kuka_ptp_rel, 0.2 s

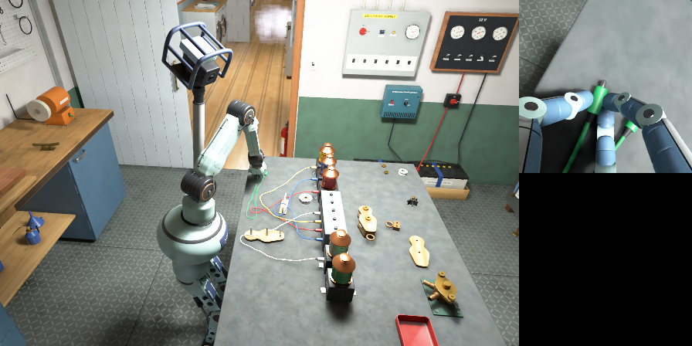R joints -58 39 120 -43 -19 101, 212 507 14, 4 59 -81, 100 -1 4, 6, tips 0 -23 144, 7 0 147, -2 1 145. Torso joints 309. Base. Camera 352 -1206 1196, -7 82 -57, 100 9 1

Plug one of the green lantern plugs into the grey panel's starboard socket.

PTP_REL {A1 -0.03, A2 -0.84, A3 0.23, A4 -1.09, A5 0.45, A6 1.18}
GRIP(24.2)
SET_thumb({thumb_x 0.0, thumb_y -3.2, thumb_z 2.7})
SET_index({index_x 2.7, index_y 1.2, index_z 4.4})
SET_middle({middle_x -3.0, middle_y 1.4, middle_z 4.3})
